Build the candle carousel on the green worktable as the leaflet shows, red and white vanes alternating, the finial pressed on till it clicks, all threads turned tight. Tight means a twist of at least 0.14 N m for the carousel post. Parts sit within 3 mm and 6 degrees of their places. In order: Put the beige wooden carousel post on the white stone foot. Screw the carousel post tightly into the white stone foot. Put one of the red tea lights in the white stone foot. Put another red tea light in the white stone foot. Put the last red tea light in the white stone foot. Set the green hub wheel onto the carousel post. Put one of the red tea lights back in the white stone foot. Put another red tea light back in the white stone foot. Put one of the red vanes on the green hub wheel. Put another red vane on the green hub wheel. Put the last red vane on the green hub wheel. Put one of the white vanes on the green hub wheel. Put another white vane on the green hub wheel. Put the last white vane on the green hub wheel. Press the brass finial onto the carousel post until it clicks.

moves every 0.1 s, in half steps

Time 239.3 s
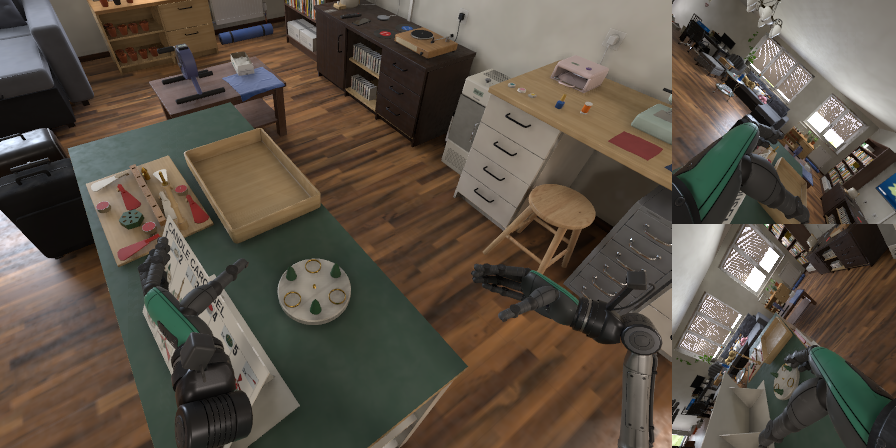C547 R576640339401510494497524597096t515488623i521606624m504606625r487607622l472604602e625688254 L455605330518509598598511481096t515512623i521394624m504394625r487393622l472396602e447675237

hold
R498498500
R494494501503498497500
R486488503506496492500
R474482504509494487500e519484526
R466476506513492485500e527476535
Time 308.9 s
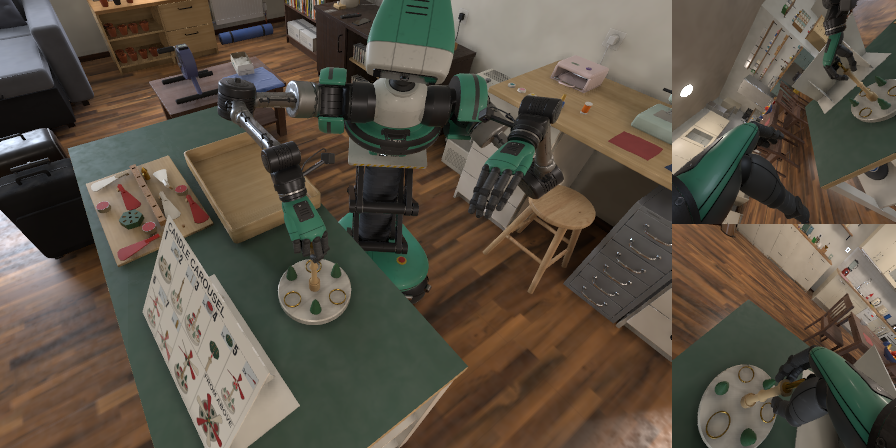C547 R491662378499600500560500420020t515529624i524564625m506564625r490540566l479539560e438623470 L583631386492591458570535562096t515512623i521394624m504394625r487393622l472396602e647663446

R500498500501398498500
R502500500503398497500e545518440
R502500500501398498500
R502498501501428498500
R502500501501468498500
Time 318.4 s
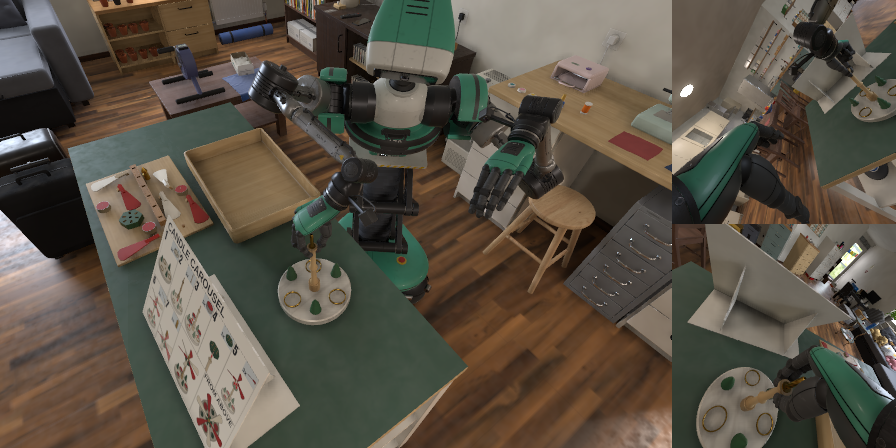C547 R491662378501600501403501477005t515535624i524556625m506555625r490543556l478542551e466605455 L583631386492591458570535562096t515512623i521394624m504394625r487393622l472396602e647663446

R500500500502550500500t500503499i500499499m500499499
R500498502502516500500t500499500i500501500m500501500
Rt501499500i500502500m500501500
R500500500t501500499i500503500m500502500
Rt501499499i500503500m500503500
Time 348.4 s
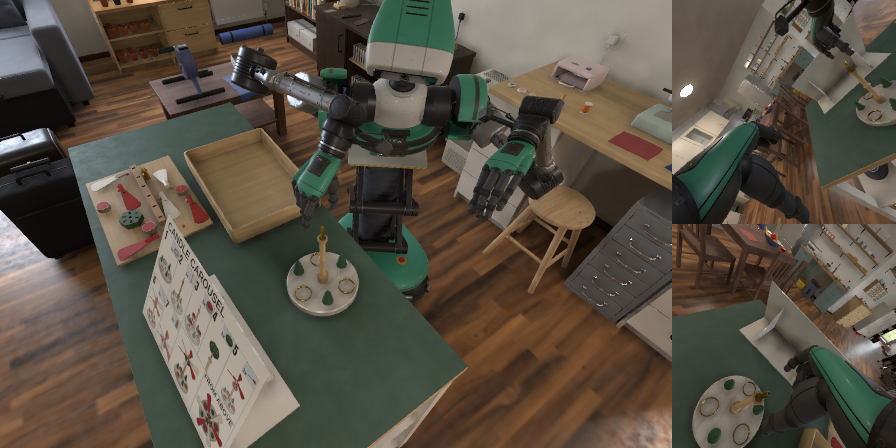C547 R494641385501600498437499422050t515502626i515590626m506544574r490540566l479539559e452601468 L583631386492591458570535562096t515512623i521394624m504394625r487393622l472396602e647663446

R452500522487520497500t500505499i500490500e460524522
R438510525485524497500t500508499i500496500
R429524530481528498500t500510500i500495500
R426530532479532499500t500505500i501492499m500500499
R428532532482532500500t500499500i500499500m501500500
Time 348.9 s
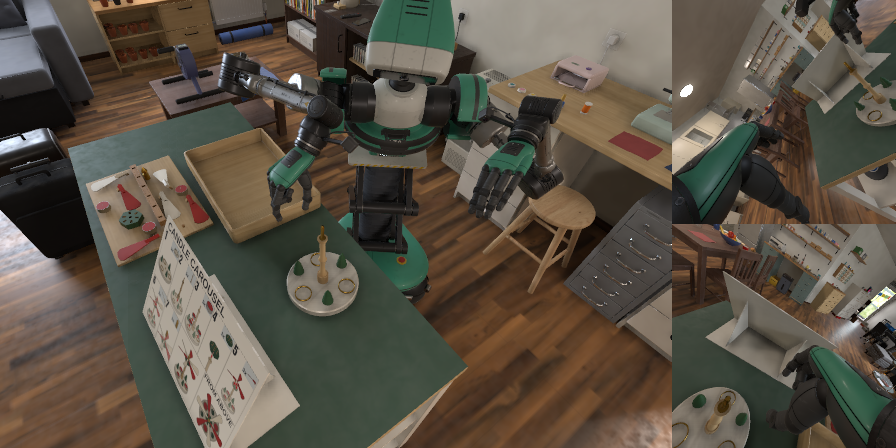C547 R477645392501598482420490441034t515512625i515578625m506544574r490540566l479539559e440609478 L583631386492591458570535562096t515512623i521394624m504394625r487393622l472396602e647663446

R428532532482532502500t500501500i500498500e459550533
R426534532480534503500t501514498i501488498m500500498r500500498l500500499e462552532
R424534533482534502500t500501500i500501500m499500500r500500501l500500501e468544537
R424532533484534504500t499499500m500500501r500500501
R424536533486534503500r500500501
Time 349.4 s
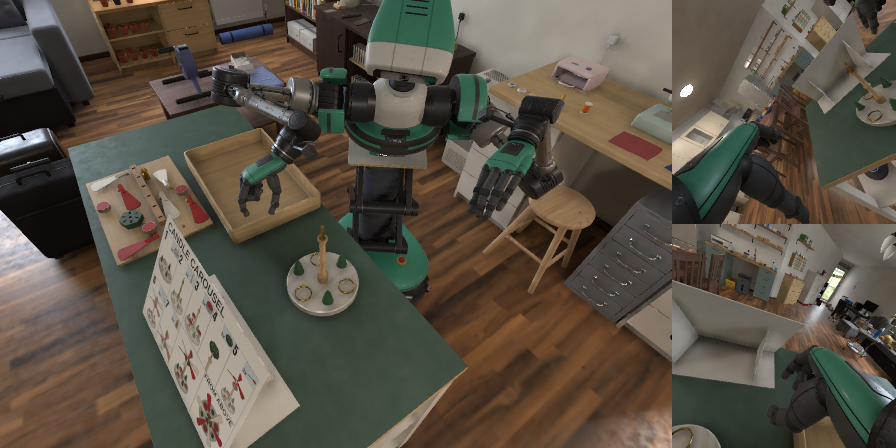C547 R456654400491594467406481471030t515516624i515577625m506543574r490540566l479539560e430622488 L583631386492591458570535562096t515512623i521394624m504394625r487393622l472396602e647663446

R419538532488536503500t500499500
R415538533490538500500
R414538535494538499500
R414538535494538499500
R411540534493538498500
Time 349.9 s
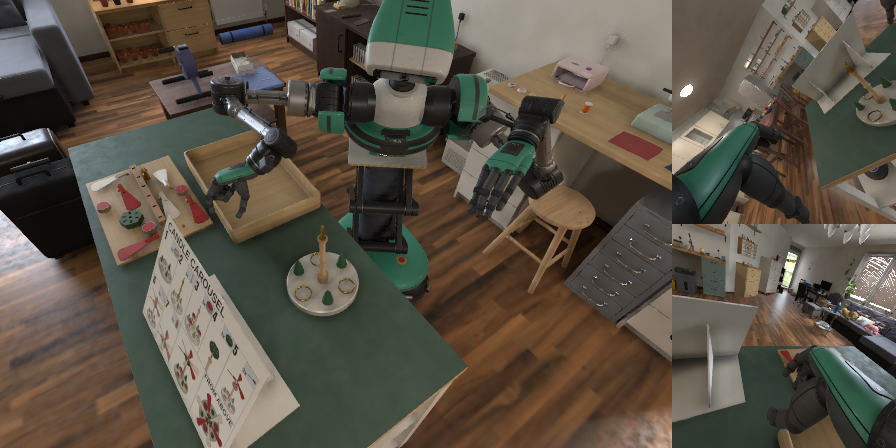C547 R433664409478591464402479506032t515515624i515579625m507544575r490540566l479539560e425634497 L583631386492591458570535562096t515512623i521394624m504394625r487393622l472396602e647663446

R410540534493538498500
R408540535495538497500
R408540535495538495500
R408540535493536496500
R408540535493536496500
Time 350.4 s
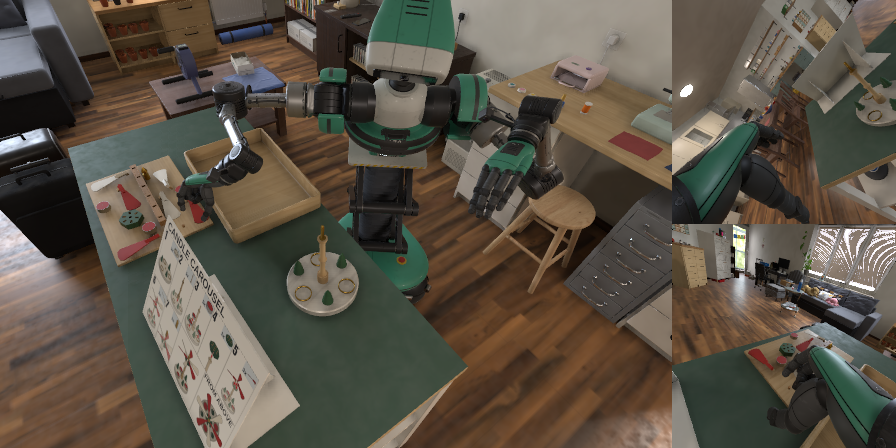C547 R407676419470590468410485541032t515515624i515579625m507544575r490540566l479539560e423642505 L583631386492591458570535562096t515512623i521394624m504394625r487393622l472396602e647663446

R406540537492536494500
R406538535492536492500
R406540535494536491500
R411540534494532491500
R420540528492528492500
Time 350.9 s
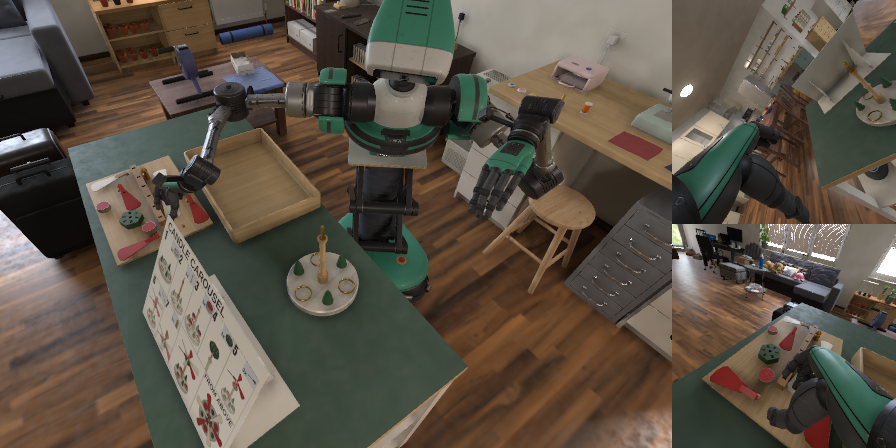C547 R381687429467591473428495569032t515515624i515579625m507544575r490540566l479539560e423645508 L583631386492591458570535562096t515512623i521394624m504394625r487393622l472396602e647663446

R433538520494522493500
R449532512497516495500
R468524506497510497500
R484516502
R494508499500502500500
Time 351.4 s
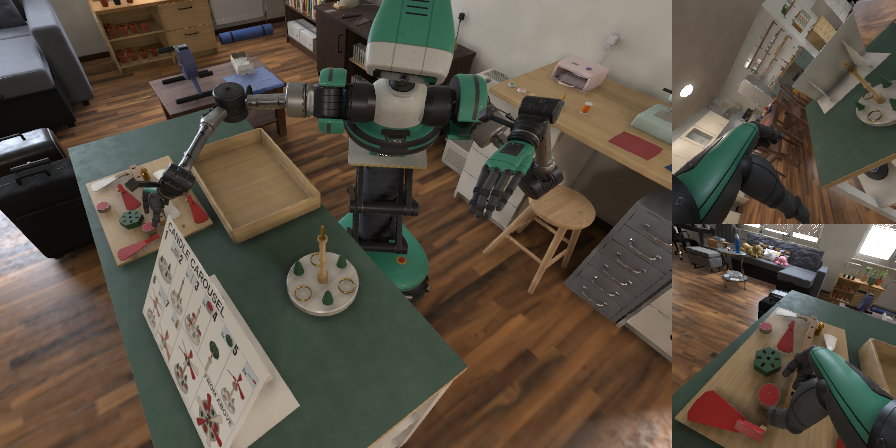C547 R369695432468591474438500579032t515515624i515579625m507544575r490540566l479539560e423644505 L583631386492591458570535562096t515512623i521394624m504394625r487393622l472396602e647663446

hold
hold
hold
R498506499
R497512495
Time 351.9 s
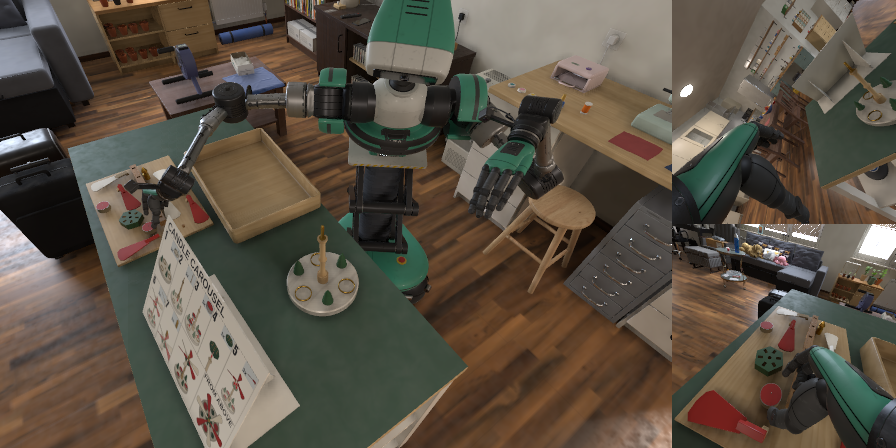C547 R369697432468591474439500579032t515515624i515579625m507544575r490540566l479539560e423643504 L583631386492591458570535562096t515512623i521394624m504394625r487393622l472396602e647663446

R494520491500498500500
R491526490
R494522493
R497514497
R498504499
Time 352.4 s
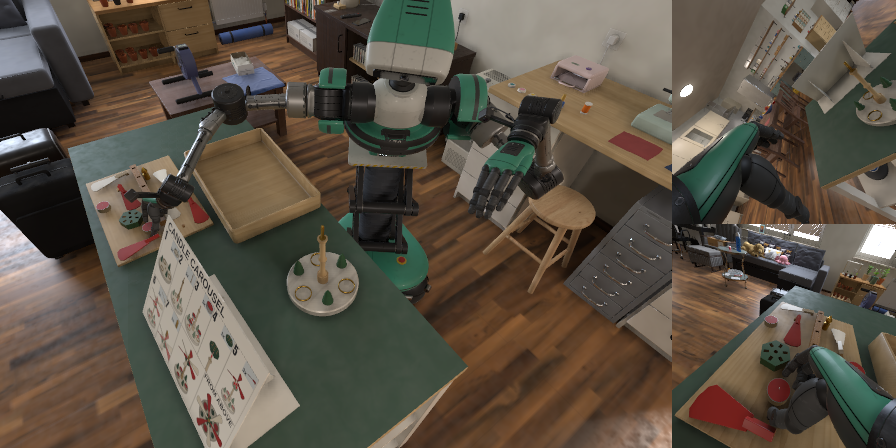C547 R367702430468591474438500579032t515515624i515579625m507544575r490540566l479539560e424643501 L583631386492591458570535562096t515512623i521394624m504394625r487393622l472396602e647663446

hold
R500500500
Rt500503500i500497500
Rt500505500i500495500
Rt500505500i500495500
Rt500504500i500495500
Rt500504500i500495500
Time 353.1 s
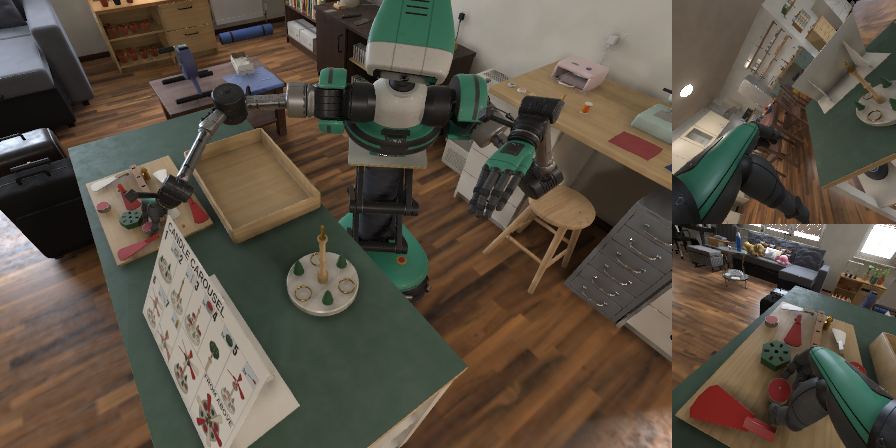C547 R367702430468591474438500578024t515520624i515574625m507544575r490540566l479539560e424643501 L583631386492591458570535562096t515512623i521394624m504394625r487393622l472396602e647663446

Rt500504500i500495500
Rt500504500i500495500
Rt500502499i500497499m500500499l500500499
Rt500507498i501493498m500500497r500500498l500500498
Rt500511497i501489497r500500497l501500497
Rt501511498m500500497r500500497
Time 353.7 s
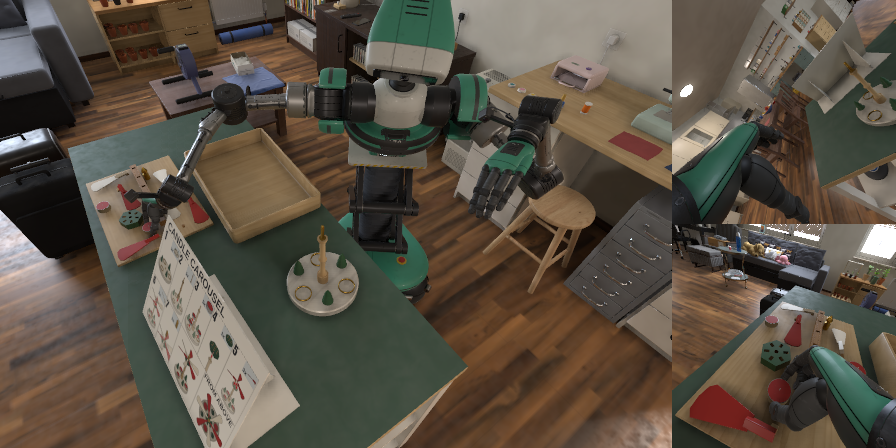C547 R367702430468591474438500578020t515522624i515570625m507544572r490540564l479540558e424643501 L583631386492591458570535562096t515512623i521394624m504394625r487393622l472396602e647663446

Rt501511498m500500497r500500497l501500497
Rm500500497r500500497
Rm500500497r500500497l500500498
Rm500500497r500500497l500500498
hold
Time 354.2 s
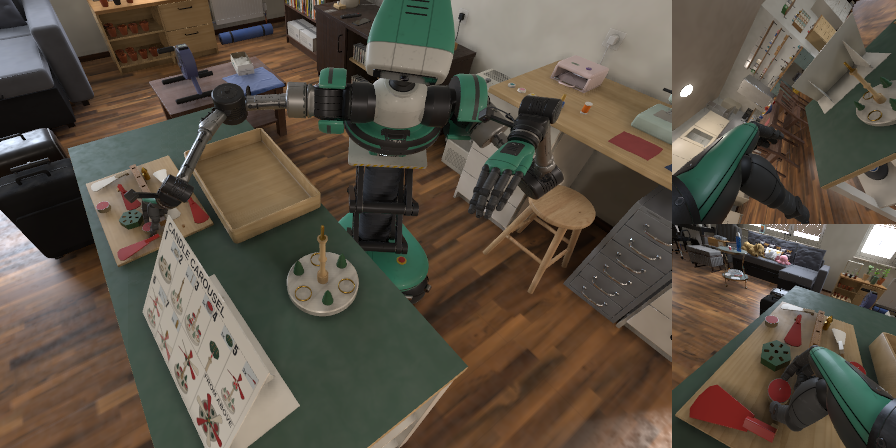C547 R367702430468591474438500578020t515522624i515570625m507544567r490540559l479540554e424643501 L583631386492591458570535562096t515512623i521394624m504394625r487393622l472396602e647663446

Rm500500497r500501497l500501498
R500498500
R502490500
R506480499m500501498r499501499l500501499
R516468498501498504500
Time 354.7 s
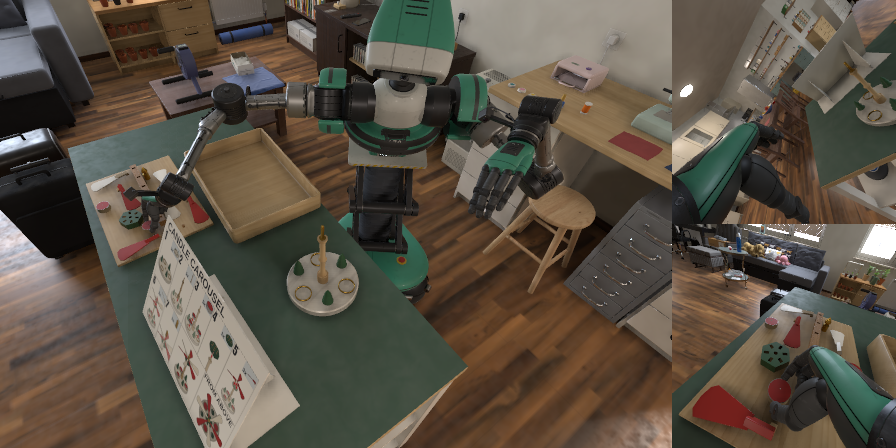C547 R368699429468591474438500578020t515522624i515570625m507544563r490541557l478541552e424643501 L583631386492591458570535562096t515512623i521394624m504394625r487393622l472396602e647663446

R530458495501494506500
R549454490501490506500r500502499
R567454488502486508500
R584462482504482507500
R596470479504480507500
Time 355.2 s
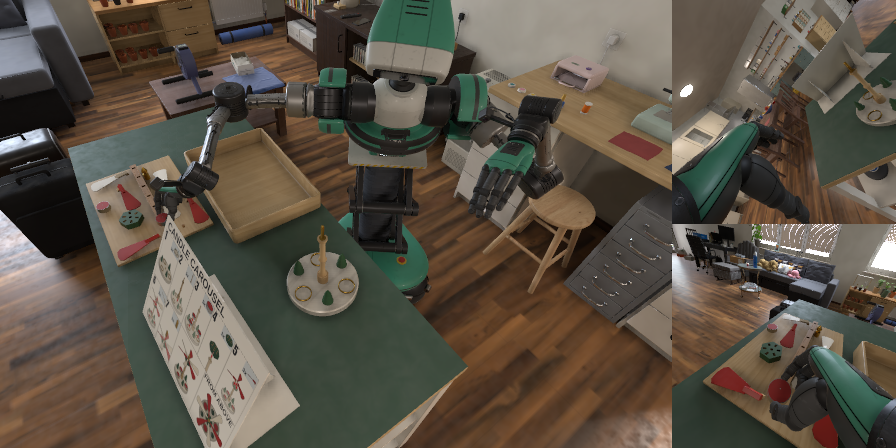C547 R385688426465589472428494570020t515522624i515570625m507545563r490543556l478542551e423643505 L583631386492591458570535562096t515512623i521394624m504394625r487393622l472396602e647663446

R603478477505478505500
R606482478504476501500
R605482476506474499500
R605484476506474499500
R605486476504474499500
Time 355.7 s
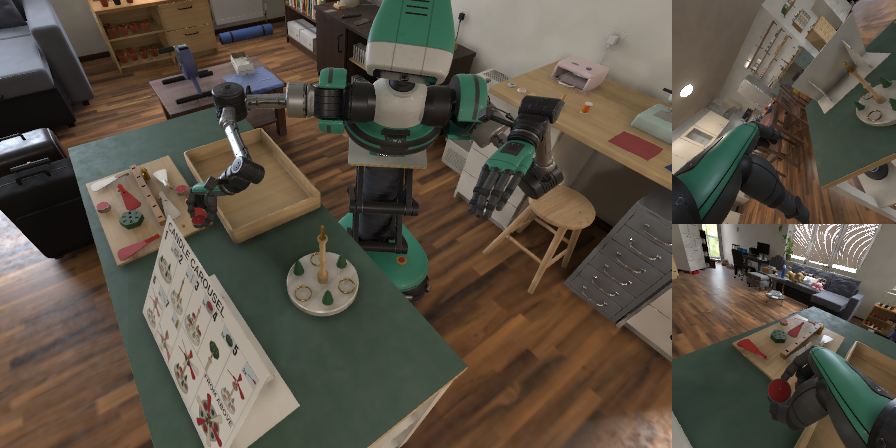C547 R414682419470590468414490551020t515522624i515570625m507545563r490543556l478542551e424642502 L583631386492591458570535562096t515512623i521394624m504394625r487393622l472396602e647663446

R605488476504474499500
R605492476504472499500e505476460
R607498474503472497500
R604500473501472498500
R604506471502472500500
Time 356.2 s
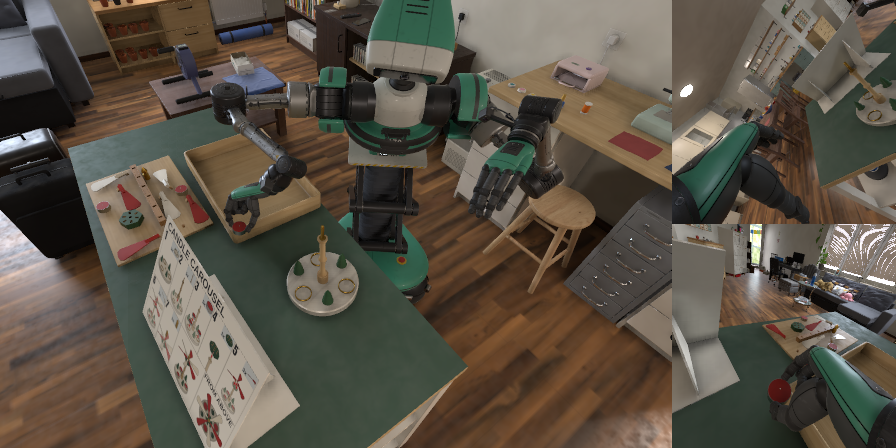C547 R443681412480591463404489527020t515522624i515570625m507545563r490543556l478542551e426636491 L583631386492591458570535562096t515512623i521394624m504394625r487393622l472396602e648662446

R603508467502474500500e523474435
R603510467501474498500e529470433
R602510469501472498500e534476436
R600510472501472496500e533482443
R599514476501472494500
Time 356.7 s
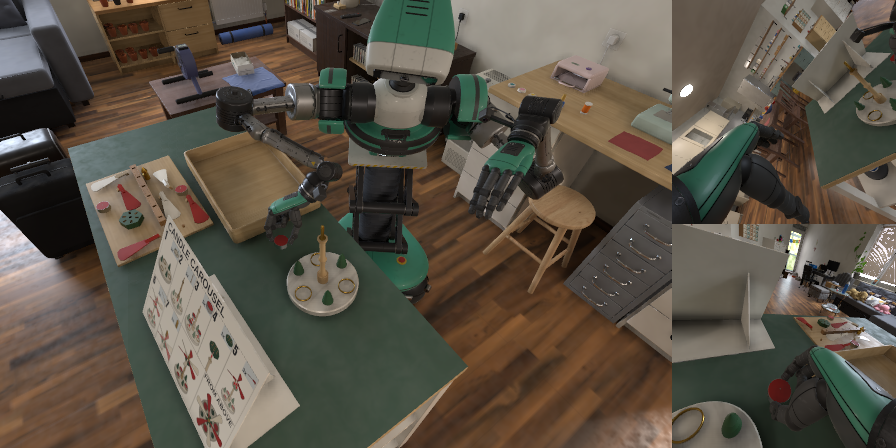C547 R471684403491592461400491502020t515522624i515570625m507545563r490543556l478542551e434630473 L583631386492591458570535562096t515512623i521394624m504394625r487393622l472396602e647663446

R595516483498472492500
R584524490500472490500
R571530495499476488500
R551532498500482490500e509504486
R533528502498486492500
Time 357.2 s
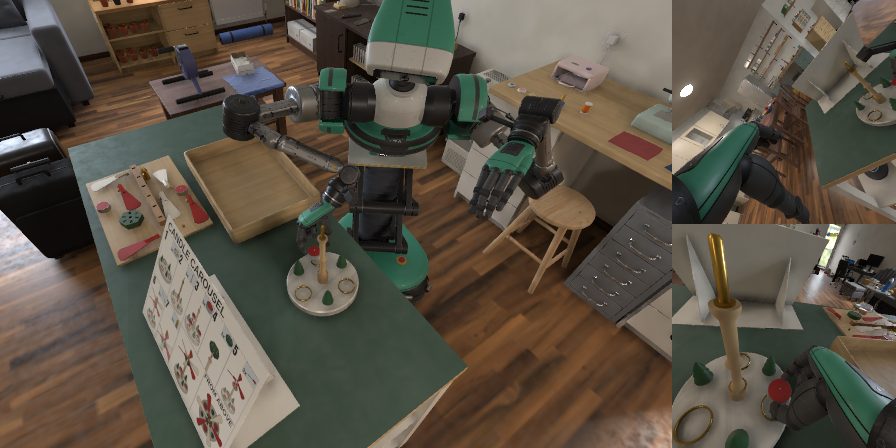C547 R491692401507591460402499481020t515522624i515570625m507545563r490543556l478542551e441631464 L583631386492591458570535562096t515512623i521394624m504394625r487393622l472396602e647663446

R517520502499492496500
R507514502
R502506501500498498500
hold
hold
